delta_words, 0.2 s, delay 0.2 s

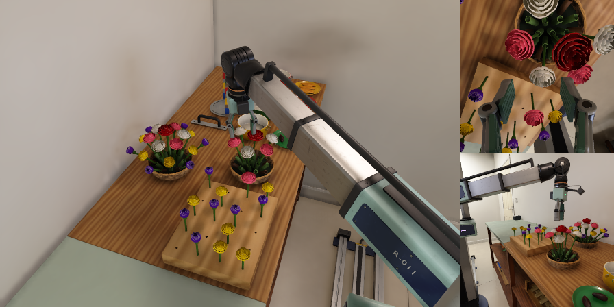R 43 607 846, 9 100 2, 98 -9 18, 55. Camera 773, 1 64 77, 100 -1 0

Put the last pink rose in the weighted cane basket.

R right 16 down 33 near 110 tipaway 7 ccw 6 tipleft 6
